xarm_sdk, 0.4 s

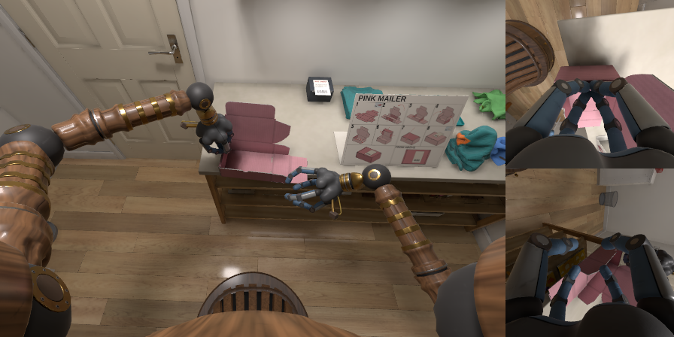R 492 -155 890, 10 81 -57, 73 33 60, 66, tips 0 -43 179, 43 0 179, 0 43 179, -43 0 179. L 670 122 923, 5 -13 -99, 79 61 -3, 4, tips 0 12 178, 11 -2 178, -4 -12 179, -13 2 178. Base. Head 0 58. Camera 105 -1 1678, 53 0 -85, 0 -100 0
right.set_servo_cartesian([491.5, -154.9, 890.4, 133.8, -33.9, 144.6])
right.set_gripper_position(288)
right.move_thumb(0.0, -42.9, 178.6)
right.move_index(43.4, 0.2, 179.3)
right.move_middle(0.1, 43.0, 178.8)
right.move_ring(-42.7, 0.2, 178.9)
left.set_servo_cartesian([670.0, 121.8, 922.6, -178.0, 7.7, 127.9])
left.set_gripper_position(18)
left.move_thumb(0.0, 12.1, 177.7)
left.move_index(10.5, -1.8, 177.5)
left.move_middle(-3.5, -11.7, 178.8)
left.move_ring(-13.0, 2.3, 178.3)
base.move(0.0, 0.0, 0.0)
head.move(-0.1, 58.0)

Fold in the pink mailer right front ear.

right.set_servo_cartesian([491.7, -155.4, 889.7, 133.8, -33.8, 144.6])
right.move_thumb(0.0, -43.1, 178.6)
right.move_index(44.1, 1.0, 179.4)
right.move_middle(0.2, 42.9, 178.8)
right.move_ring(-42.6, 0.3, 179.0)
left.set_servo_cartesian([665.7, 80.4, 924.9, -177.5, 8.3, 127.9])
left.set_gripper_position(44)
left.move_thumb(0.0, 16.6, 178.2)
left.move_index(15.1, -1.8, 179.5)
left.move_middle(-3.5, -12.9, 179.6)
left.move_ring(-15.0, 3.3, 179.3)
base.move(-0.2, 0.1, 0.0)
